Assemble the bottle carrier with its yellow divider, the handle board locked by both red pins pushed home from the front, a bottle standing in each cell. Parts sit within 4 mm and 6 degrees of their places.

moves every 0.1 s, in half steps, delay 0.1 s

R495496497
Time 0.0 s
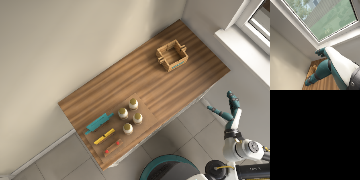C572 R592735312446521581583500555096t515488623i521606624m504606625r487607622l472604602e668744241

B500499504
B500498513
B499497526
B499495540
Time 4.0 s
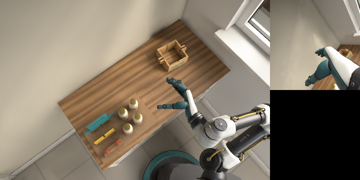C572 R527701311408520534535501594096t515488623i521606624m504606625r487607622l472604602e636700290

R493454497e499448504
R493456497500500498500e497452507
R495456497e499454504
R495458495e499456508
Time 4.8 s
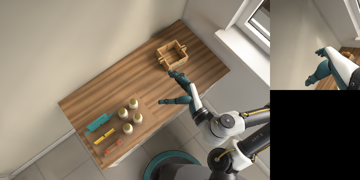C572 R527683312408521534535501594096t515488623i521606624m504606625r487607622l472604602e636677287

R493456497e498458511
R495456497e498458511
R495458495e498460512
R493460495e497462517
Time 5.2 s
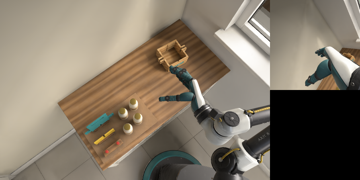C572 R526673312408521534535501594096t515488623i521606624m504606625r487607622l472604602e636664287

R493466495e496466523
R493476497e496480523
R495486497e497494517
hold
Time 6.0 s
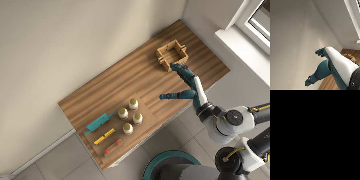C572 R526668312408521534535501594096t515488623i521606624m504606625r487607622l472604602e635657288

hold
Rr500499500
Ri501500500m501500500r500482501l500495503
Ri502500500r501452490l503467506
Rm502500500r502437461l507440489
Ri502500500r502455449l507442460
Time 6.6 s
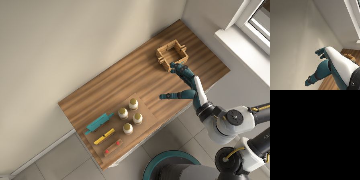C572 R526668312408521534535501594096t515488623i522605624m505606625r488586622l472595607e635657288

Rr502481459l502469454
Rr501497482l501494468
Rr500499496l501501491
Rr500500495l501500496
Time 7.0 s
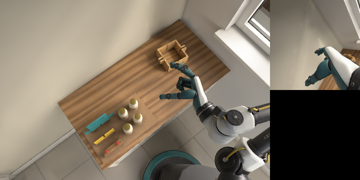C572 R526668312408521534535501594096t515488623i524605624m506606625r490540571l478539564e635657288

R493498495
R487500492496498501500r500500498
R480506489490496504500r500500499
R471512484483492505500
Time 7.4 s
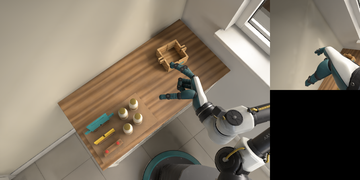C572 R526669311408521534535502594096t515488623i524605624m506606625r490540567l479539560e635656287

R465520481477490508500
R458524478471488511500
R453530473465488512500
R448532468458488515500
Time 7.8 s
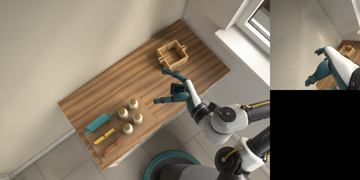C572 R518674308405520523527521594096t515488623i524605624m506606625r490540566l479539560e630654290

R443536460450490516500
R441540457442492517500
R438542453434494518500
R438544451426496520500
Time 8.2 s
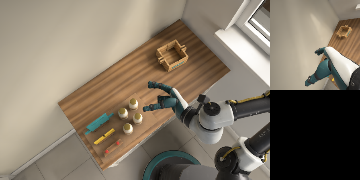C572 R507682300402514510517558580096t515488623i524605624m506606625r490540566l479539560e622648290

R438544451420500521500
R436544451414506522500
R436542451410512520500
R434538452404518517500
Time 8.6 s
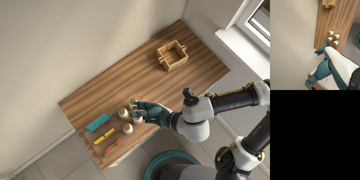C572 R496690291400505507508591542096t515488623i524605624m506606625r490540566l479539560e613646293

R432536454397524516500
R431534462395528516500
R431534472393534515500
R430532483393540513500
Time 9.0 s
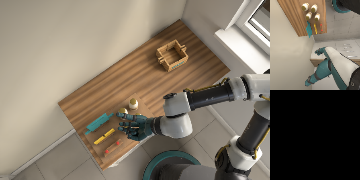C572 R483698283402503522496596472096t515488623i524605624m506606625r490540566l479539560e599644297

R430532491391544513500
R429532501393548513500
R431532515395550515500
R433534527399552514500
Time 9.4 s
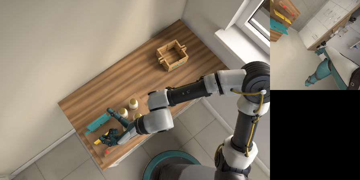C572 R469706283412521544471550418096t515488623i524605624m506606625r490540566l479539560e584646301

R439538538403552515500
R443542547405554517500
R450544556414556520500
R458546565420556521500
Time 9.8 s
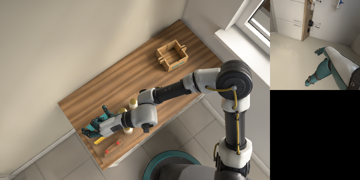C572 R457715291428547550438486423096t515488623i524605624m506606625r490540566l479539560e570652305

R467550572426556522500
R475550575435554524500
R486550575441552525500
R493548574449548526500
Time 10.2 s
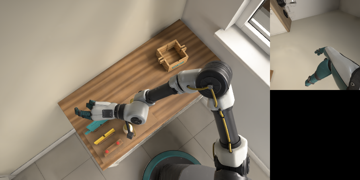C572 R449728307439565546421443477096t515488623i524605624m506606625r490540566l479539560e557662309

R501546573457546525500
R509542567465542524500
R514538561471538523500
R515534554477534522500
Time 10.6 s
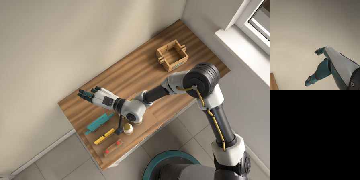C572 R449737321442568544430430516096t515488623i524605624m506606625r490540566l479539560e552668311

R515528546481528519500
R516524536486524516500
R515518528490520512500
R511512520493514509500
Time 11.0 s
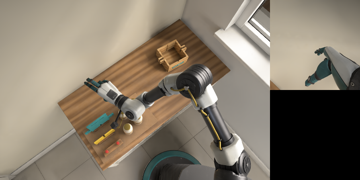C572 R452744332442567547448425541096t515488623i524605624m506606625r490540566l479539560e547674312

R510506513495510507500
R507500505
hold
hold
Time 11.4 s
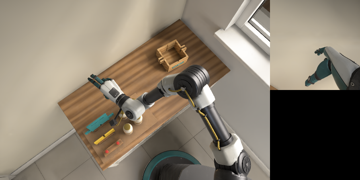C572 R454746335442566548453425547096t515488623i524605624m506606625r490540566l479539560e547675312

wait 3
R501494494
R503492493
hold
hold
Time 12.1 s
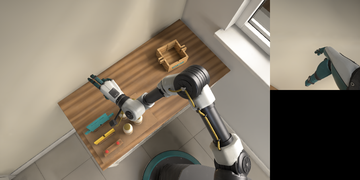C572 R454746334442566548453425547096t515488623i524605624m506606625r490540566l479539560e547675312

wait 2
R504498499
R513498504
R522498513498498502500
R533500517
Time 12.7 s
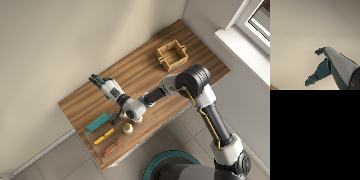C572 R455746335442566548453425547096t515488623i524605624m506606625r490540566l479539560e548675313

R542502522498496502500
R548504521497496505500
R548506519497496507500
R547508513497496507500
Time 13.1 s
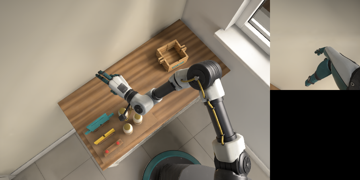C572 R463747340439565545454425547096t515488623i524605624m506606625r490540566l479539560e560681321

R542508508499496506500
R535506505499498506500
R525504502501498504500
R516502499
